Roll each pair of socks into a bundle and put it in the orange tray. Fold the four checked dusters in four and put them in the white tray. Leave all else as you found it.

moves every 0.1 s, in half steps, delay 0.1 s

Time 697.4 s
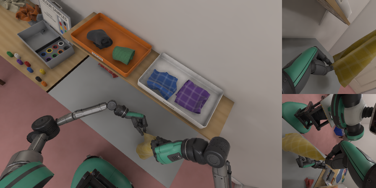C566 R533642265475576560429528436000t515540625i517550625m506545563r490543556l478542551e577640187 L528703284538534414409500460000t515461625i517448626m506456569r490460561l479461556e409694285

Lm500500497r500500497l500500498
R502502496502502499500 L494496502504498502500m500500497l500499498
R507504493502506499500 L485490506508498504500m500500497r500499498l500499498
R512508489502512499500 L475484510513498505500m500500497l500499498
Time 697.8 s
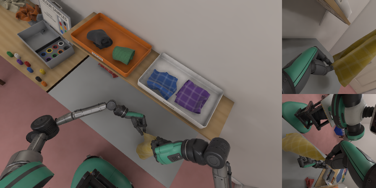C566 R533643265476575561428529437000t515540625i517550625m506545563r490543556l478542551e577640186 L528702284538536415409500459000t515461625i517448626m506456566r491460558l479460553e409694285

R517512486503514500500 L471480511517498507500m500499498e467466516
R517514486504514499500 L468478513520496508500r499499499l500499499
R517514486504514499500 L469476515520496508500m500499499
R515514487504516499500 L470476513520498508500r499499499
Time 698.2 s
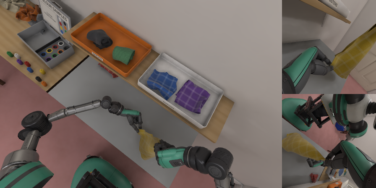C566 R537646262483574565422530445000t515540625i517550625m506545563r490543556l478542551e579642180 L521698287538549422410501457000t515461625i517448626m506455563r490459557l478459551e402687288

R515516487503516498500e509504460 L471474511520498508500r500498499
R515518490503516498500 L470474509520498508500
R513520491504514499500 L472472509520496508500
R513520491503514500500 L474470508520496508500
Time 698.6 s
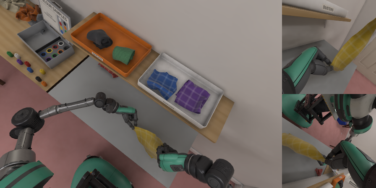C566 R540649260491572568417533455000t515540625i517550625m506545563r490543556l478542551e581644172 L515694290537561430411502455000t515461625i517448626m506455563r490457556l478458551e395680290

R513520491503516500500 L473472507520498508500
R510522493504516499500 L475470506520498508500
R508522494504514499500 L475470506520498508500
R509524496503516498500 L477468506520496508500
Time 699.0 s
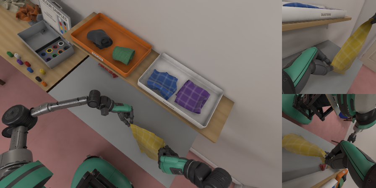C566 R543654259500570571412534467000t515540625i517551625m506545563r490543556l478542551e581646165 L509688292534574443412505453000t515461625i517448626m506455563r490457556l478458551e391674291

R509524496503516498500 L479468505518496509500
R508526497504516499500 L480468502518498509500
R506526498504514499500 L480466502520498508500
R503526498504514499500 L481466501520496508500
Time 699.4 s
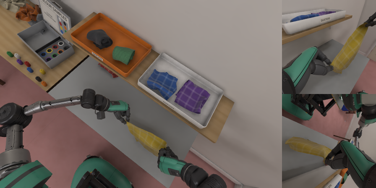C566 R546660258510568573409536478000t515540625i517551625m506545563r490543556l478542551e581648159 L504681294531584455413506452000t515461625i517448626m506455563r490457556l478458551e388668292

R502526499504516499500 L483466500520496508500
R501528502504516499500 L484464499520498508500
R501530502504514499500 L484464499520498508500
R501524502504514499500 L486470498517498507500
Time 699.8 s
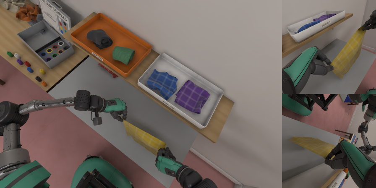C566 R546665258517566573408537489000t515540625i517551625m506545563r490543556l478542551e581650154 L501675294528591468414509451000t515461625i517448626m506455563r490457556l478458551e387664292

R500520500502512499500 L489476498513498505500
R500512500 L494484499509498503500
Re499492496
hold
